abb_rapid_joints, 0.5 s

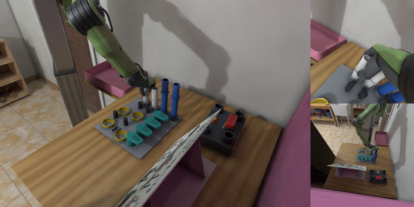R joints -60 75 97 25 54, 241 -379 93, 5 24 -97, 83 52 17, 23, tips 15 27 124, 24 65 125, 7 66 125, -10 40 59. Torso joints 834. Base. Camera -63 -1158 662, 33 72 -61, 91 -41 0
MoveAbsJ [-60.1,75.2,97.0,24.8,54.3], vmax, fine, tool0;
g_MoveTo 23.4;
Set_thumb [15.0,27.0,124.3];
Set_index [23.8,65.3,125.5];
Set_middle [6.6,65.5,124.9];
Set_ring [-10.0,40.2,59.4];
Set_torso [833.7];
Set_base [0.0,0.0,0.0];

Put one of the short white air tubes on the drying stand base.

MoveAbsJ [-60.0,75.0,97.1,24.7,54.2], vmax, fine, tool0;
g_MoveTo 8.5;
Set_thumb [17.6,52.4,115.9];
Set_index [21.6,51.6,121.4];
Set_middle [5.8,55.0,121.0];
Set_ring [-10.0,42.0,56.1];
Set_torso [870.4];
